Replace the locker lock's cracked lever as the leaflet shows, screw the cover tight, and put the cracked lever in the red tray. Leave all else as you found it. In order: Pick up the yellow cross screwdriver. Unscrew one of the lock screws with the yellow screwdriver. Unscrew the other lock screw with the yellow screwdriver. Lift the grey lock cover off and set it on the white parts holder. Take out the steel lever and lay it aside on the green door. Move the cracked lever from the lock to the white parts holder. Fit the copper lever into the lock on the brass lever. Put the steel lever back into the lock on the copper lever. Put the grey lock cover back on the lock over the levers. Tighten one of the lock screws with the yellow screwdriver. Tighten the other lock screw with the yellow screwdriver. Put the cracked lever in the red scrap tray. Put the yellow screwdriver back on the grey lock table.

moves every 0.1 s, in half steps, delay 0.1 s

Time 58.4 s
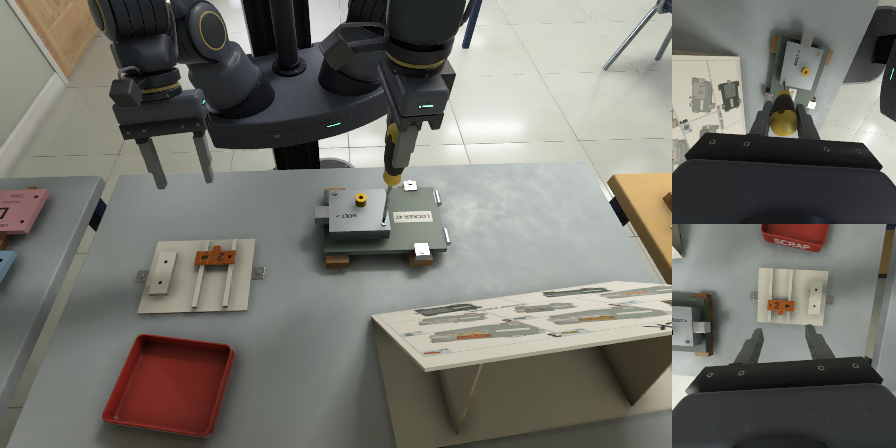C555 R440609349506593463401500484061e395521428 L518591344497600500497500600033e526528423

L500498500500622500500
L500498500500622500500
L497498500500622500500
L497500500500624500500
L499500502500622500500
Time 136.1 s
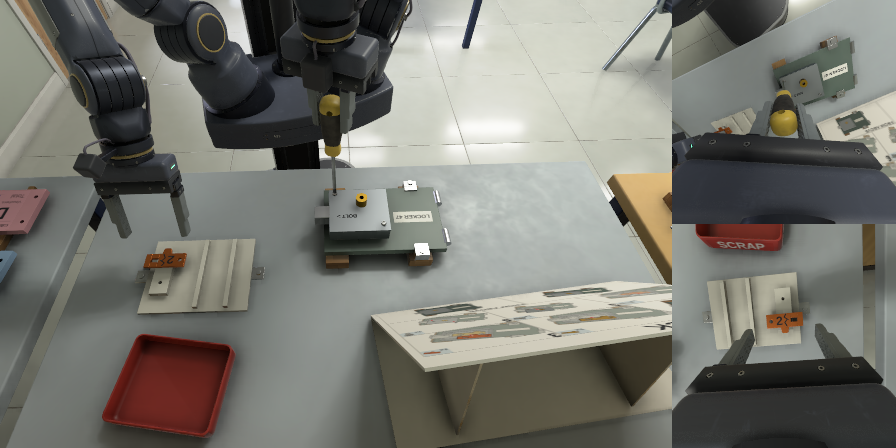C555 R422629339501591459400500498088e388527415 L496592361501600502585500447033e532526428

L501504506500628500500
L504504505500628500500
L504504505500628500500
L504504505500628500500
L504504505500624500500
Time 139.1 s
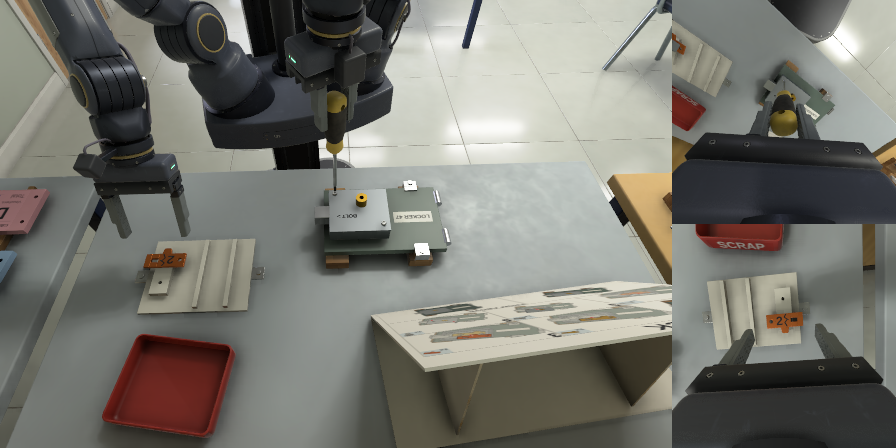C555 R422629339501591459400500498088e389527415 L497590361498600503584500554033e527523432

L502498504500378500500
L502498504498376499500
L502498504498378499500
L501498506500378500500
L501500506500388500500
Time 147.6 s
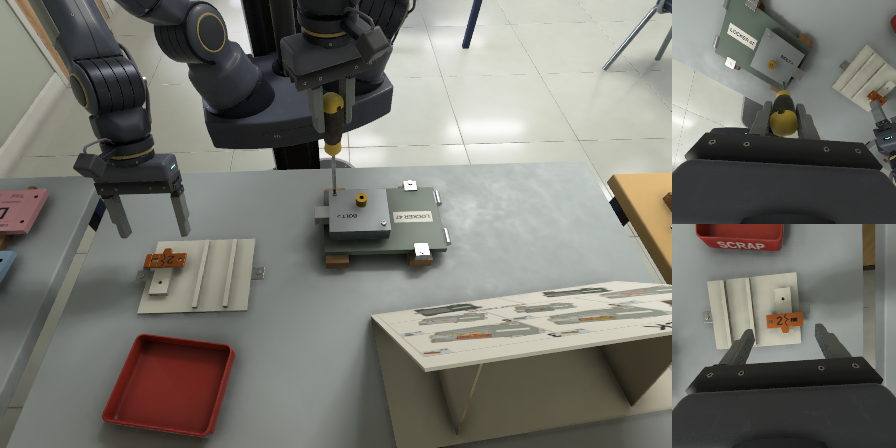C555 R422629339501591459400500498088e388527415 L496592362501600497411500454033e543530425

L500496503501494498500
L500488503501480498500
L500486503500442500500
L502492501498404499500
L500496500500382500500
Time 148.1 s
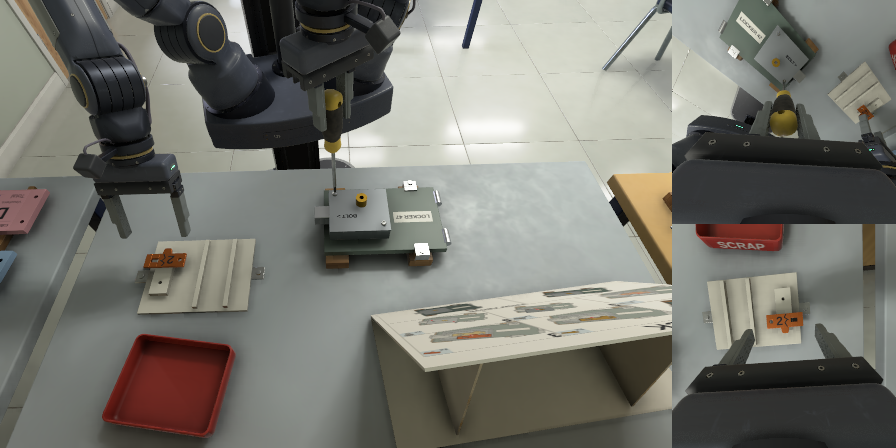C555 R422629339501591459400500498088e389527415 L496591362502600498427500432033e542529426

L500498500500376500500
L500498500500378500500
L500498500500378500500
L500498500500378500500
L503498500500378500500
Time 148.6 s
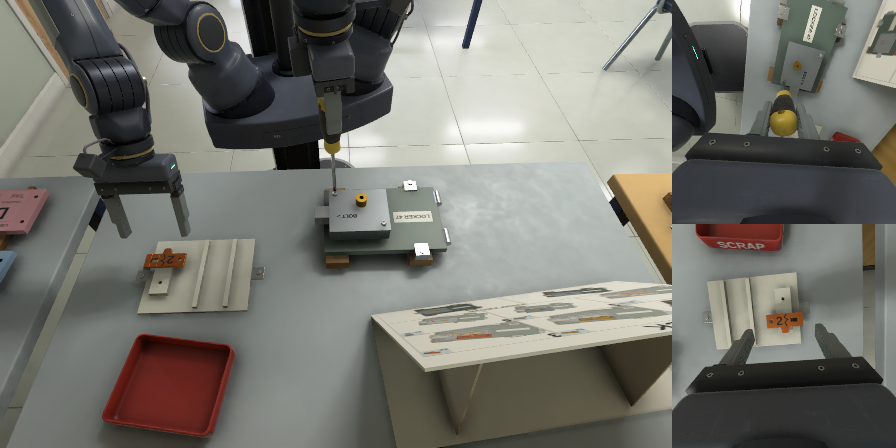C555 R422629339501591459400500498088e389527415 L496591361503600501528500404033e536527427

L503498500500380500500
L503498502500378500500
L503498502500376500500
L503498502500376500500
L503498502500380500500
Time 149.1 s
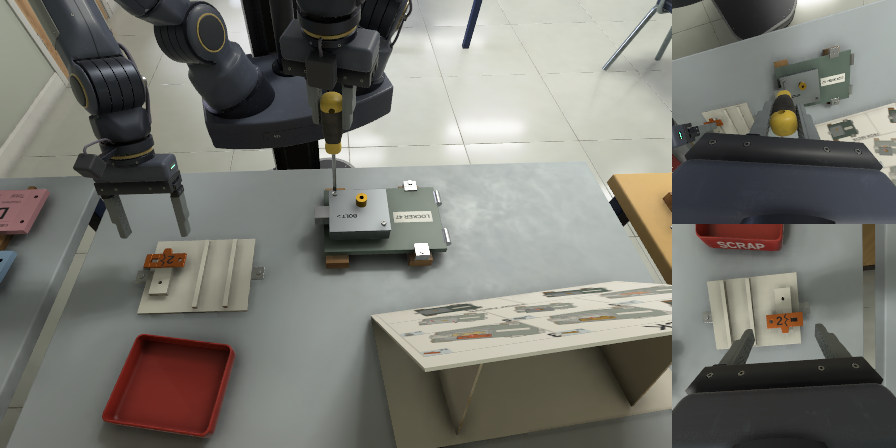C555 R422629339501591459400500498088e389527415 L496591361500600503598500480033e531525429

L503498502501378498500e490494507
L502500504500376500500
L502500504500380500500
L504498505500378500500
L502498504500380500500
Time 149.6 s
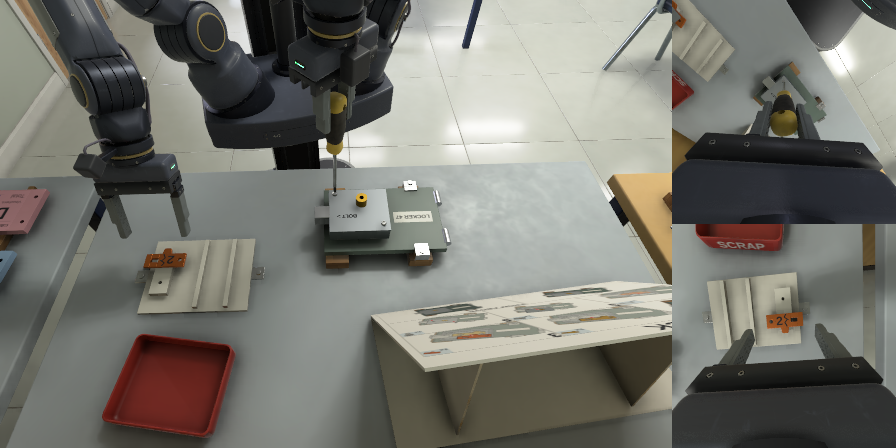C555 R422629339501591459400500498088e388527415 L497591361497600502563500578033e527523432

L502498504500376500500
L502498504500378500500
L502498504498380499500
L501500506498386499500
L499506504500424500500
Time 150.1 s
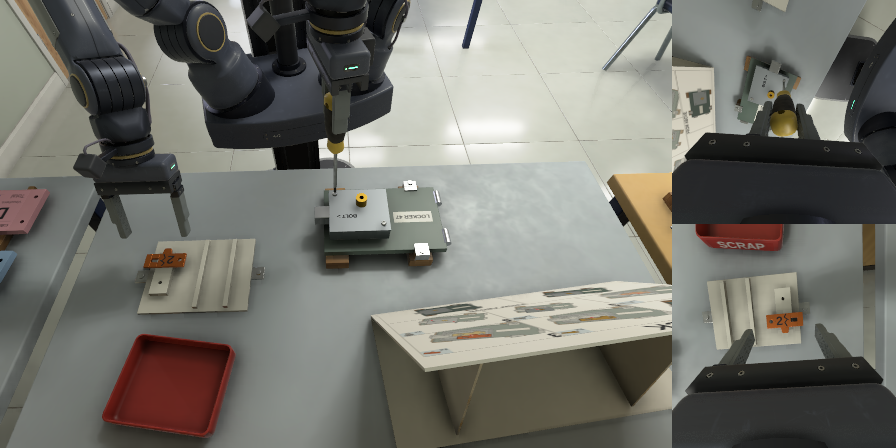C555 R422629339501591459400500498088e388527415 L497591361497600498460500592033e522521436

L500514503500478500500
L502512501500546500500
L502504501500594500500
L503504500500618500500
L503504500500626500500
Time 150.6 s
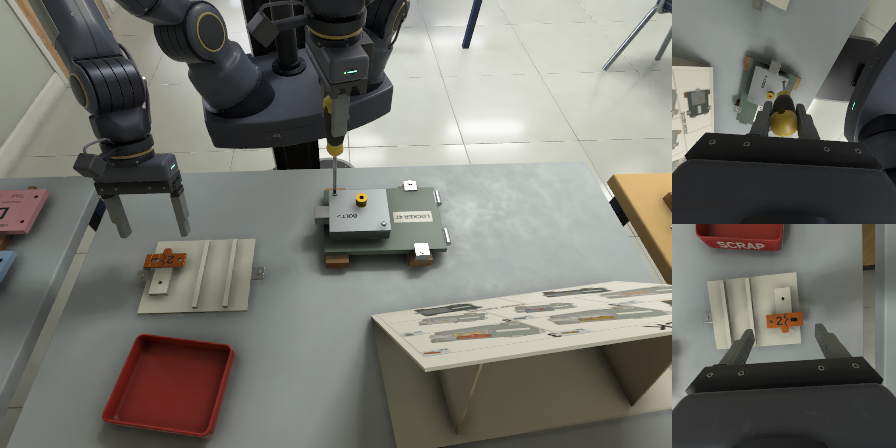C555 R422629339501591459400500498088e388527415 L497592361497600499469500595033e521521436

L503504500500628500500
L502504501500626500500
L502504501500626500500
L502504501500628500500
L500504500500626500500
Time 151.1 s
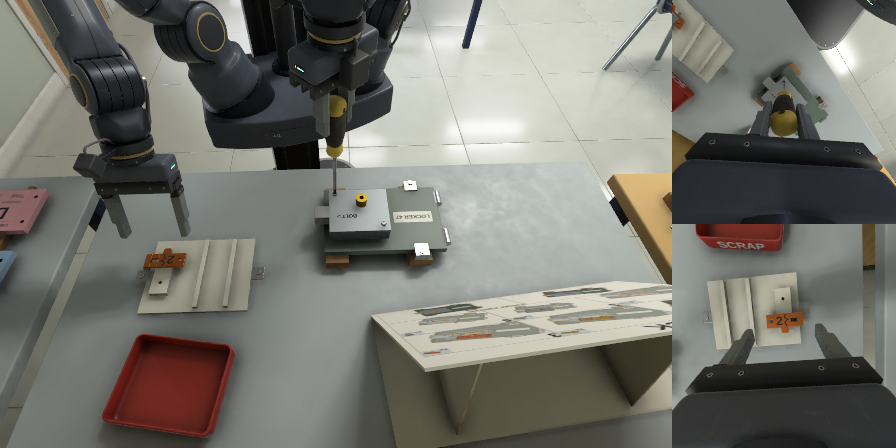C555 R422629339501591459400500498088e388527415 L497592361498600502579500562033e527523432

L499504502500628500500
L500504503500626500500
L500504503500626500500
L500504503500626500500
L500504503500628500500
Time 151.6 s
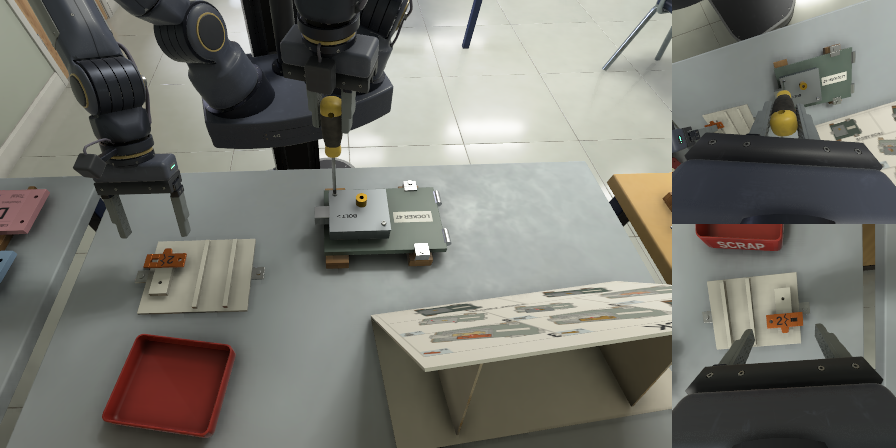C555 R422629339501591459400500498088e388527415 L496592361501600503590500457033e532525428

L501504506500626500500
L501504506500628500500
L501504506500628500500
L502504504500626500500
L504504505500628500500
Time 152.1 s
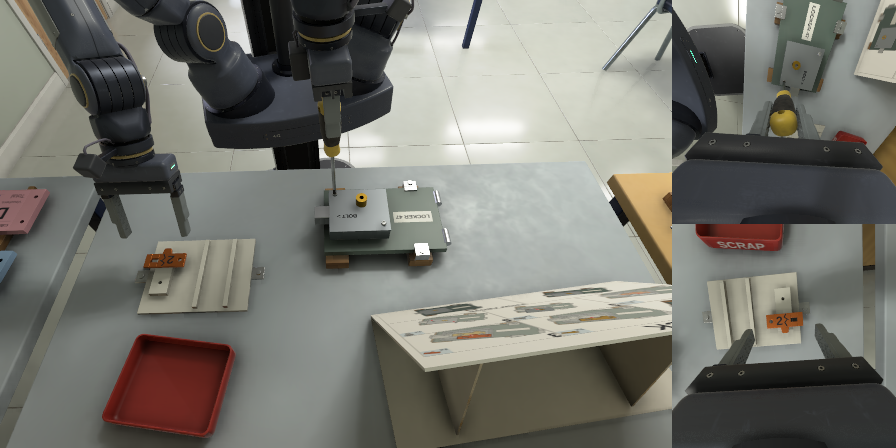C555 R422629339501591459400500498088e388527415 L496592361503600500502500400033e537527427

L504504505500628500500
L504504505500626500500
L503504502500616500500
L503504502500578500500
L503504502500532500500
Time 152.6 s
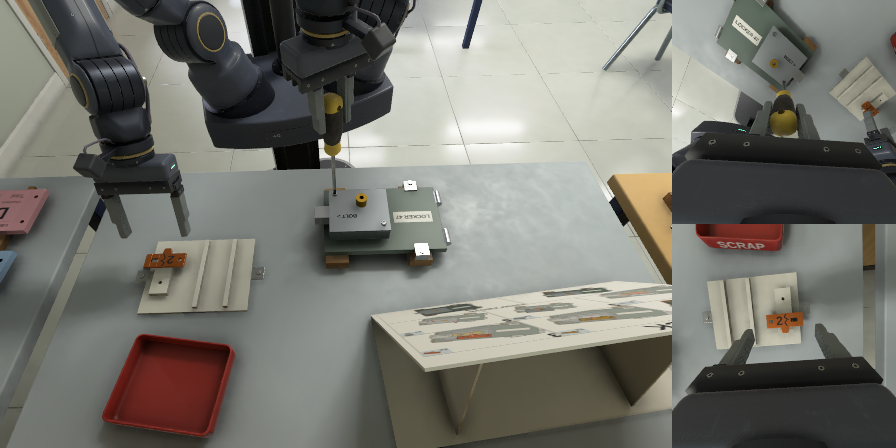C555 R422629339501591459400500498088e388527415 L496592362501600497414500449033e543530425

hold
hold
L500496503500492500500
L500488503500478500500
L500486503500440500500
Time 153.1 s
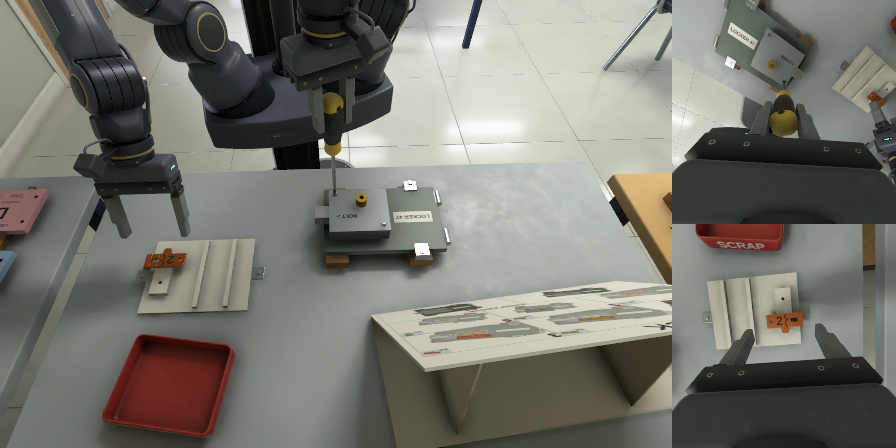C555 R422629339501591459400500498088e388527415 L496592362501600497413500451033e544530425

L500492500500404500500
L500496500501382498500
L500498500501378498500
L500498500498376499500
L500498500498376499500
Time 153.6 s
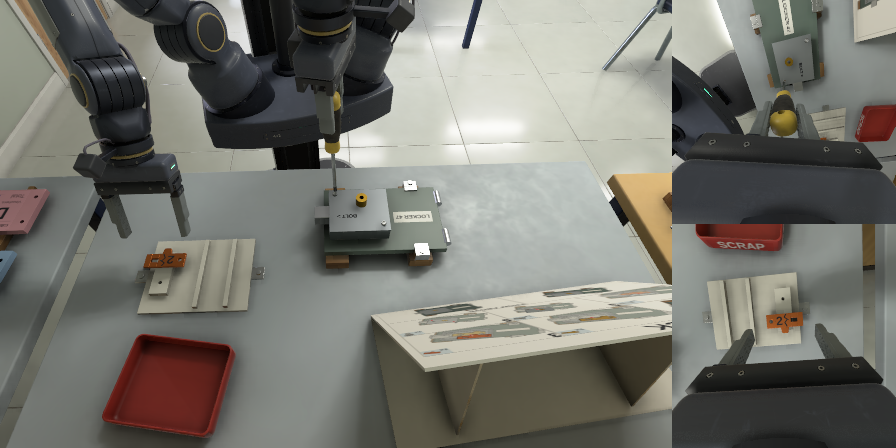C555 R422629339501591459400500498088e388527415 L496591361503600500483501401033e538528426

L502498501500378500500
L502498501500378500500
L503498500500376500500
L503498500500376500500
L503498502500378500500
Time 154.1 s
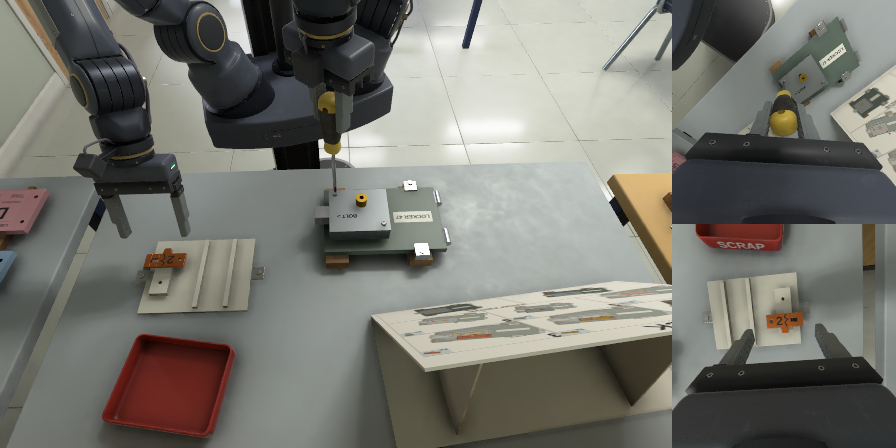C555 R422629339501591459400500498088e388527415 L496591361502600503581500441033e533526428

L503498502498378499500
L503498502498378499500
L503500502500376500500
L504498505500376500500
L504498505500376500500
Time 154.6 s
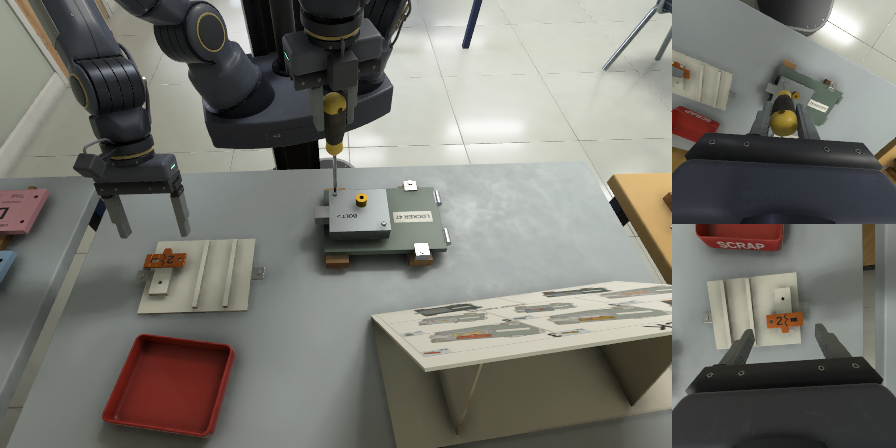C555 R422629339501591459400500498088e388527415 L497591361499600503590500544033e528524431

L502498504500378500500
L502498504500376500500
L502498504498380499500e487494515
L501498506498378499500
L501498506500380500500
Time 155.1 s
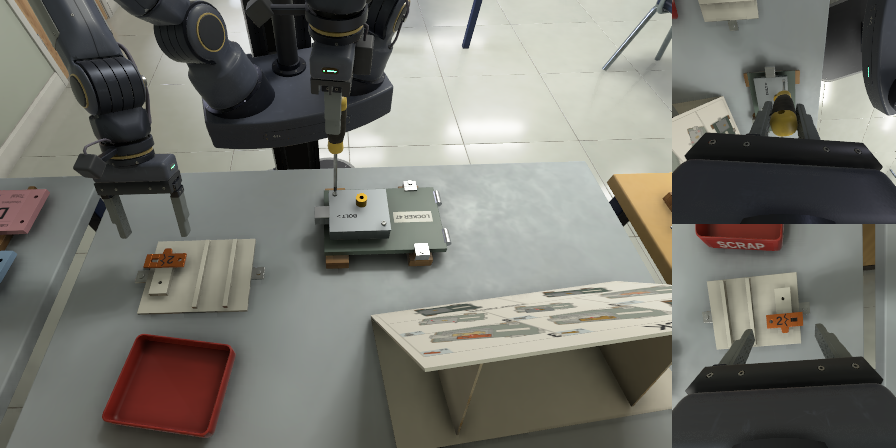C555 R422629339501591459400500498088e388527415 L497591361497600500502500600033e524522435

L499498504500386500500
L500500503500426500500
L502498501498470499500
hold
hold
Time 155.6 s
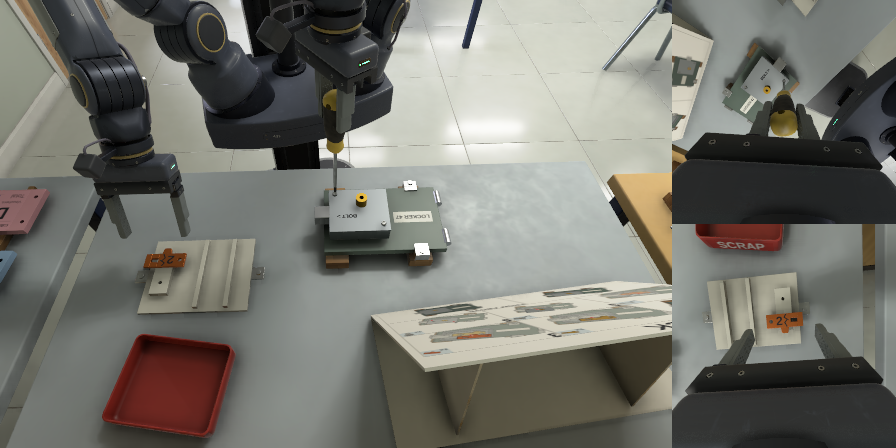C555 R422629339501591459400500498088e388527415 L497591362498600498440500580033e520521437

L500508503
L500516503500508500500
L502512501502548501500
L503504502500594500500
L503504502500622500500
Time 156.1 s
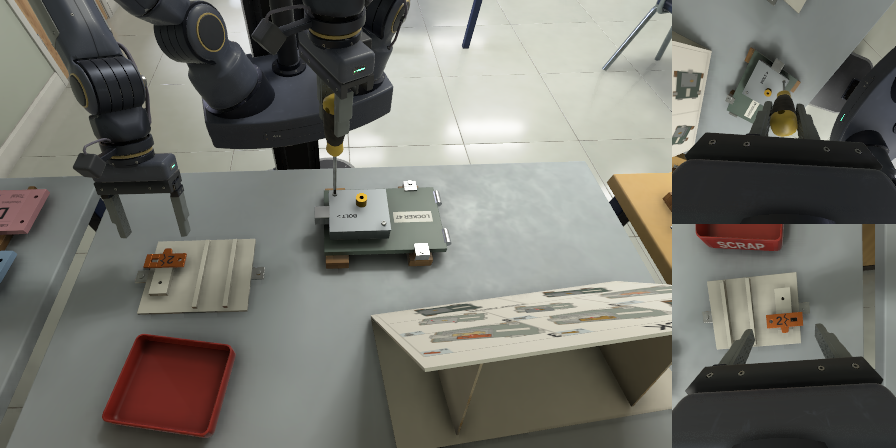C555 R422629339501591459400500498088e388527415 L497592361497600499459500591033e520521437

L502504501500626500500
L503504500502626501500
L502504501500626500500
L502504501500626500500
L500504500500626500500
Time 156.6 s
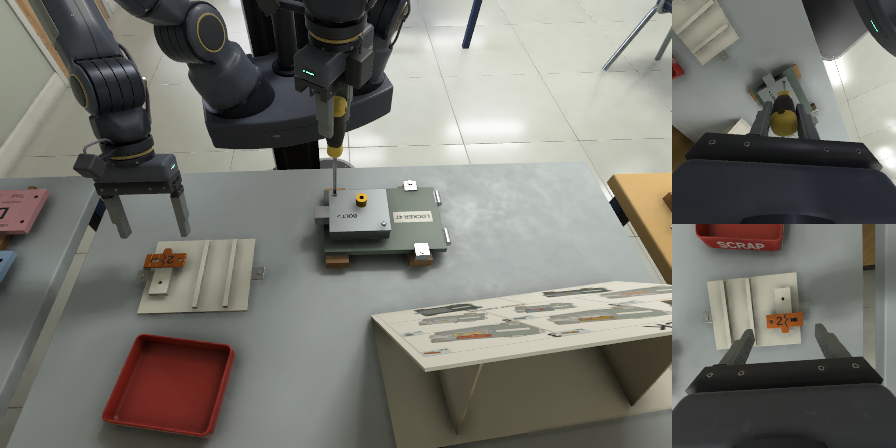C555 R422629339501591459400500498088e388527415 L497592361497600501563501577033e526523433

L500504500501626498500
L500504503500626500500
L500504503500628500500
L500504503500620500500
L500504503500594500500
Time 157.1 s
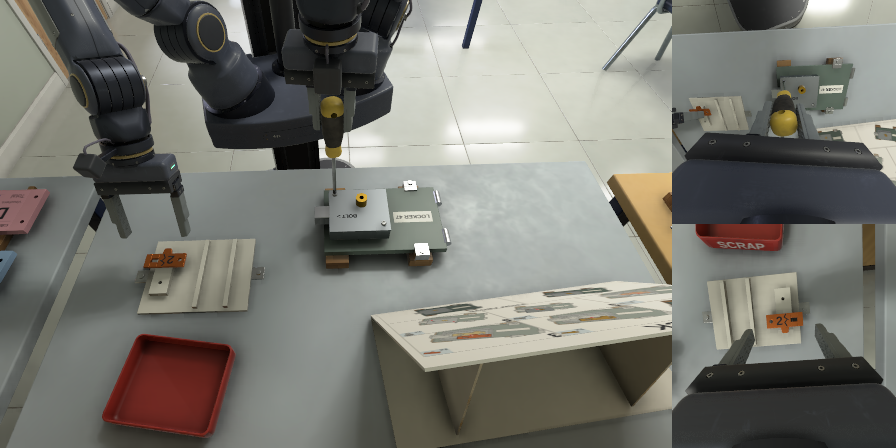C555 R422629339501591459400500498088e388527415 L496592361500600503599501489033e531525429

L502504504500566500500
L500498503500486500500
hold
L502498501500482500500
hold
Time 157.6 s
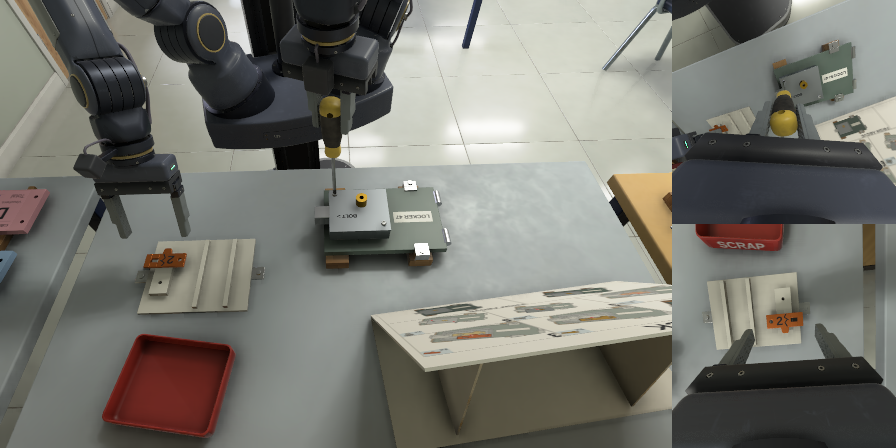C555 R422629339501591459400500498088e388527415 L496592361501600503592500462033e532526428

hold
L500490503
L500480503498492499500
L507472497498454499500
L516472492500414500500
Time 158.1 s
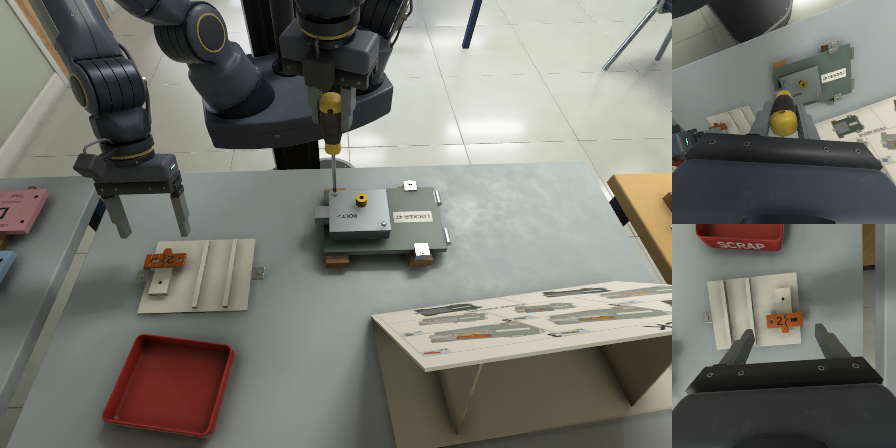C555 R422629339501591459400500498088e388527415 L496590361501600503594500466033e532526428

L522474486500392500500
L526478484500388500500
L535486476500386500500
L544492470500386500500
L549496466500386500500
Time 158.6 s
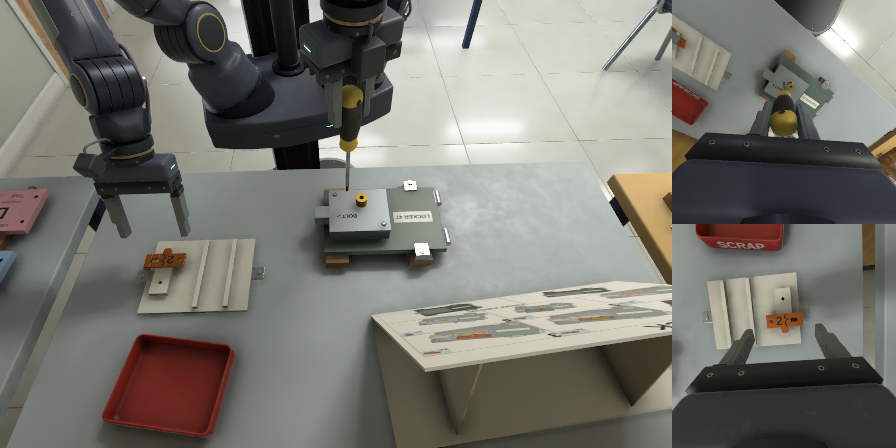C555 R422629339501591459400500498088e388527415 L503585355498600503581500559033e529525429

L548498468498386499500
L547500469498386499500
L543502472500388500500
L534506477500386500500
L523512485500386500500
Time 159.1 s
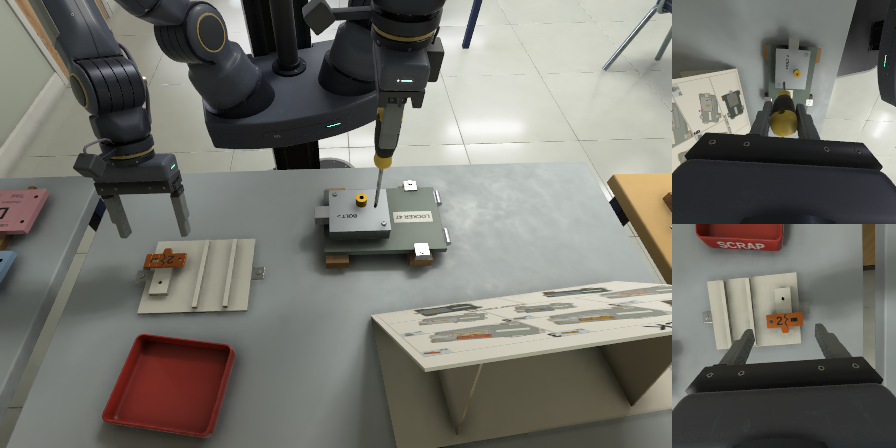C555 R422629339501591459400500498088e389527415 L515585347497600500492500600033e526527425

L513516492498384499500
L511516495501392498500
L506510499500430500500
hold
L500498503498496499500
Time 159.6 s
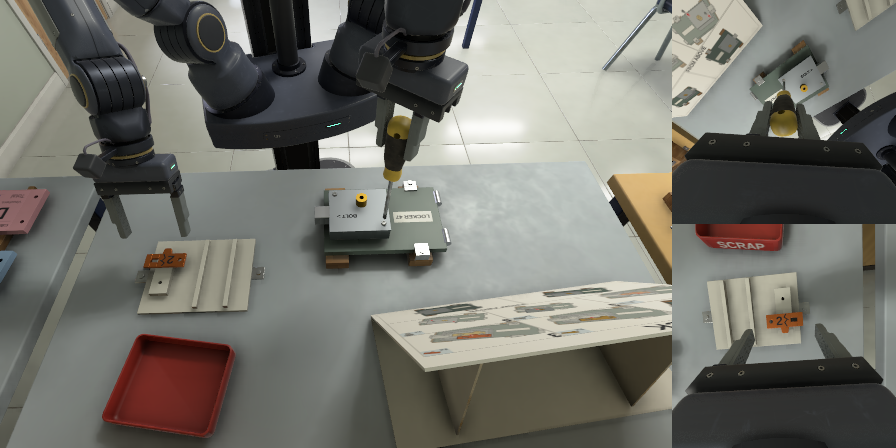C555 R422629339501591459400500498088e389527415 L517589344498600498422500563033e522527424

hold
hold
L502504504
L502510504
L502514504
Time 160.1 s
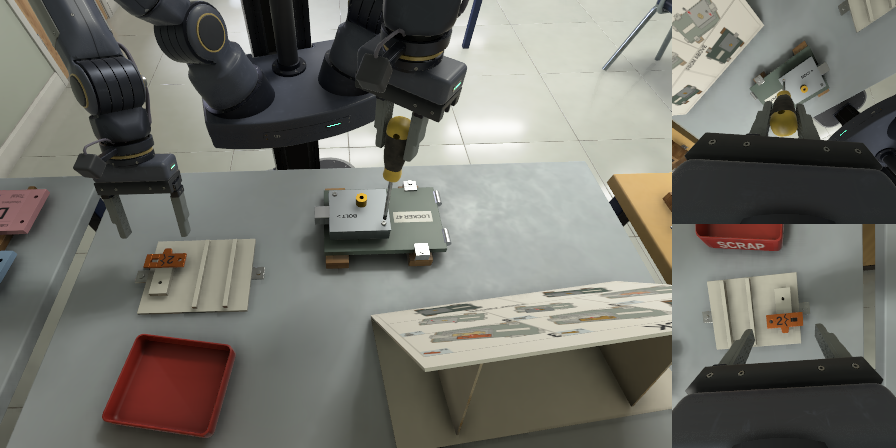C555 R422629339501591459400500498088e389527415 L517590345499600498421500562033e522527424

L502516501500508500500
L502510501500548500500
L502504501500590500500
L503504500502616501500
L503504500502620501500
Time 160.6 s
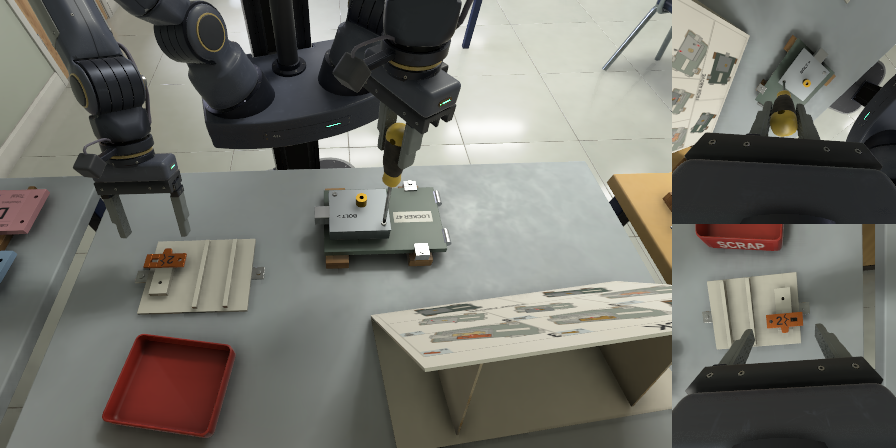C555 R422629339501591459400500498088e388527415 L517592344498600498445501583033e524528424

L502504501500622500500
L502504501500620500500
L502504501500622500500
L502504501500622500500
L502504501500622500500
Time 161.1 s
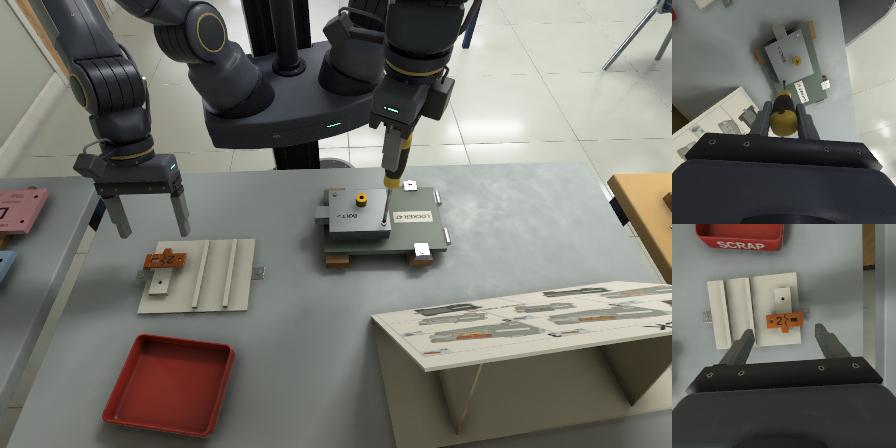C555 R422629339501591459400500498088e388527415 L517592344497600502555500583033e530530421

L500504500500620500500
L500504500500620500500
L499504502500620500500
L499504502500620500500
L500504503500622500500
